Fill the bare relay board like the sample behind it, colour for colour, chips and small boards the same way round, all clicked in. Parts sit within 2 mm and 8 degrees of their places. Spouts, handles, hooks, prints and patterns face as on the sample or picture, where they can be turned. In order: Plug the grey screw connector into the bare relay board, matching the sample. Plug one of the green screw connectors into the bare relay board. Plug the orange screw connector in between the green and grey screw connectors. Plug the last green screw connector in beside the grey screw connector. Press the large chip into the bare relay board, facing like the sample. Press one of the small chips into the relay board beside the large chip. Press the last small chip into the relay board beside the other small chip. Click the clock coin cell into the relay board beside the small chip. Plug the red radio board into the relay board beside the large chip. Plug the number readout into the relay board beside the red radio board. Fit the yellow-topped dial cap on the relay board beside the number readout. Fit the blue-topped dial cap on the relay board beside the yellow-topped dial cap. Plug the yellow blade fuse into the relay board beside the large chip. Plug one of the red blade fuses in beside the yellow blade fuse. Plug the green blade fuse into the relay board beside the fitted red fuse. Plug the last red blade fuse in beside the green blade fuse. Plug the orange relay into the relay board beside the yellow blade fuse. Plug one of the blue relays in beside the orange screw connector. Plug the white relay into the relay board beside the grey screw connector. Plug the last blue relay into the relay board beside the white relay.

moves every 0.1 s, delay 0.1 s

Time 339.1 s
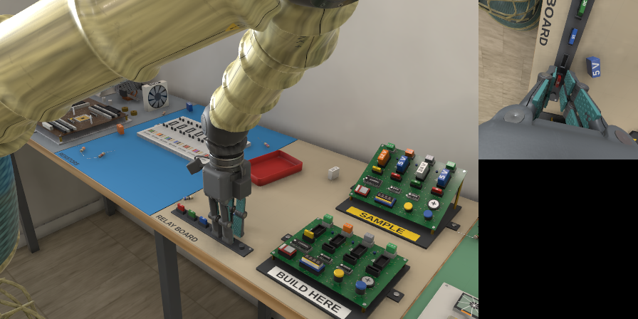C527 R494631425500600500570500572018e514498334

R500500500500500500482
hold
hold
hold
hold
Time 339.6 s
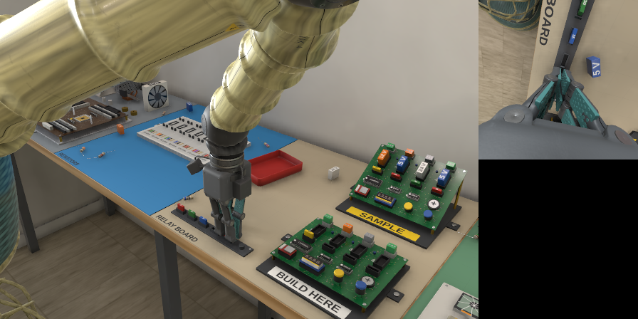C527 R494631425500600500570500572004e514498334

hold
R499498500e500502497
R499496500e499501496
R500492500e497498494
R502486500e494495491
R507479498e491494484
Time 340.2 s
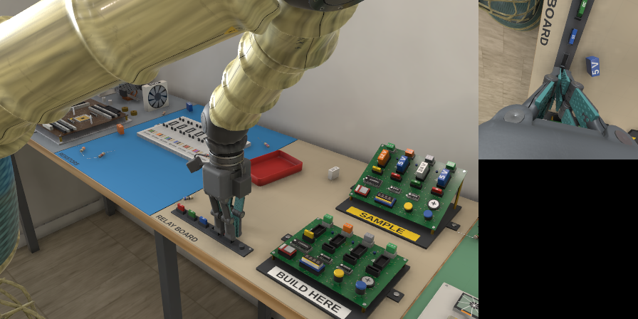C527 R494629425500600500570500572004e513498331

R513475496e490495478
R524475493e489498474
R534477491e489502472
R542483488e491508472
R548489486e494511476
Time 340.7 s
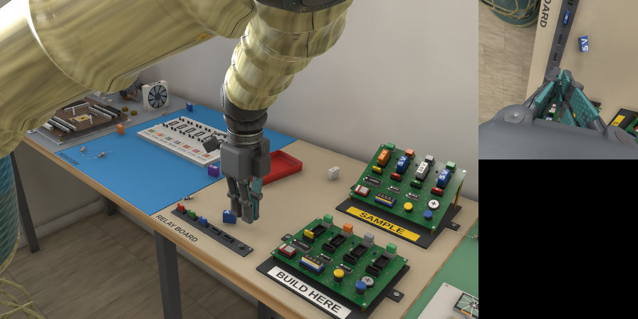C527 R506616421499600501569500572004e507498316

R552495485e497513481
R552500486e500513488
R547505487e501510492
R541509488e503510497
R531511491e504509500
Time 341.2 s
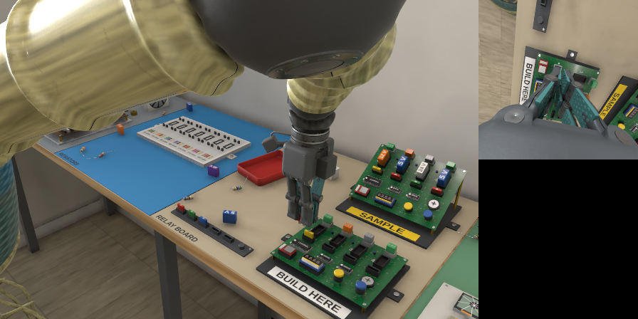C527 R533616413499600501569501572004e507505309

R521513494e505507503
R511512498e504504504
R503509500e503503503
R500505500
R500502500
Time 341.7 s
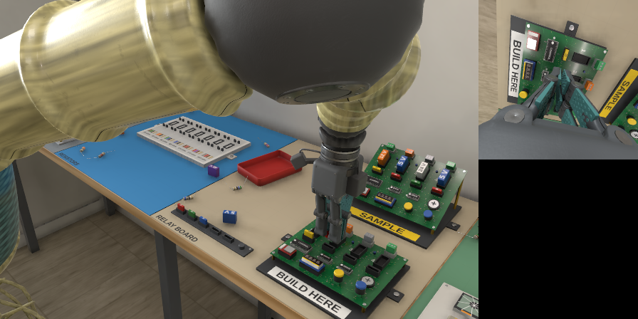C527 R541622411499600500569500572004e509508310

hold
R499500501
hold
hold
hold
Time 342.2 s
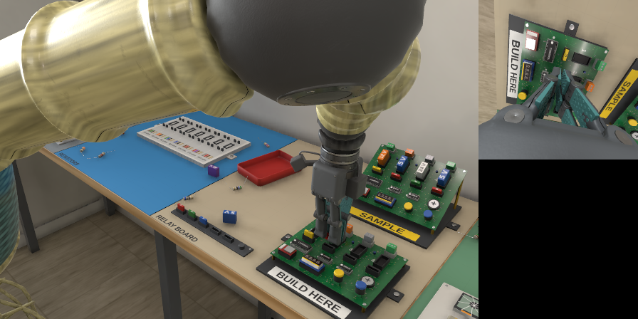C527 R541622411499600500569500572004e509508310

R500501500500499500500
R500503500
R499503500
R499503501
R499503501
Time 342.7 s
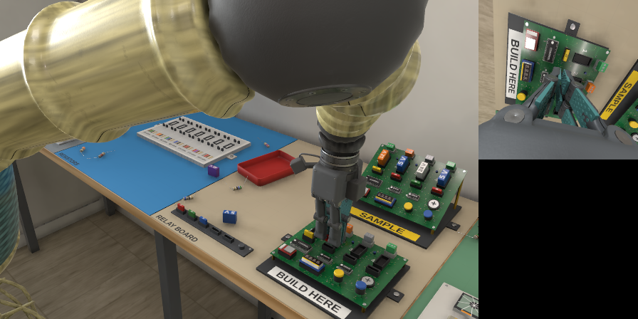C527 R541624411499600500569500573004e509508311

R500503500
R501501500
R501501501
R499501501
R498501502
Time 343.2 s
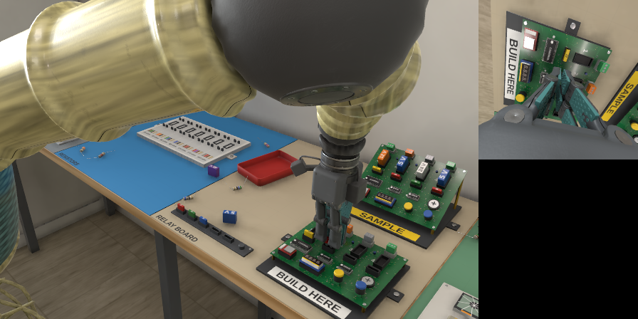C527 R542625411500600500569500572004e509508311

R498501500
R498502499
R498504499500498500500
R499506500500497500500
R499506501
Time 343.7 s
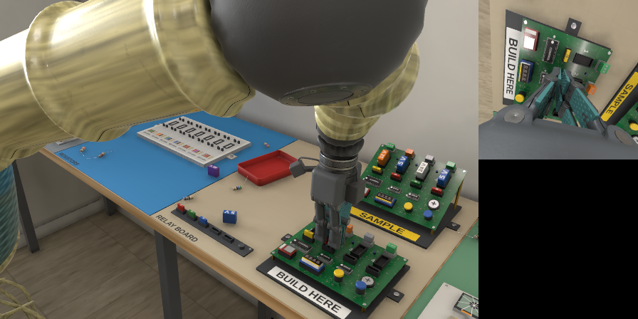C527 R541625411500600500567499574004e509508311

R499506501500499501500
hold
hold
R499514500500502500500
R499522500500503500500e506508506
